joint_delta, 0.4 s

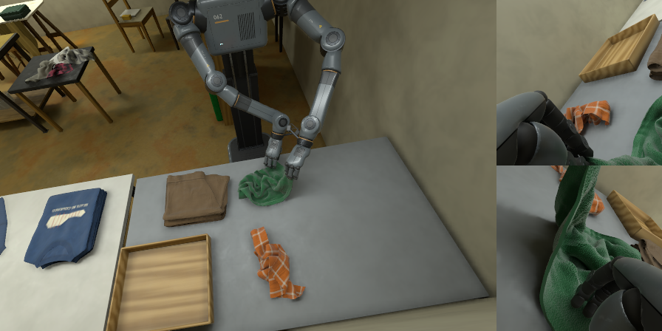R joints 47 -6 -91 46 17 -77 123, 524 82 23, 2 -3 -100, 82 -57 3, 38, tips 17 19 123, 26 74 124, 6 74 124, -15 74 121. L joints 59 45 -93 65 -8 3 91, 694 107 163, 21 -16 -96, -75 61 -27, 0, tips 15 -37 124, 24 -51 125, 6 -51 125, -13 -47 121. Torso joints 832. Base. Camera 1181 -65 999, -57 0 -82, 16 98 -10

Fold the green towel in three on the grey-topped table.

R499491497481501510500500t500500500i500499500m500500500r500500500 Lt508462481i498523489m500511494r500500500
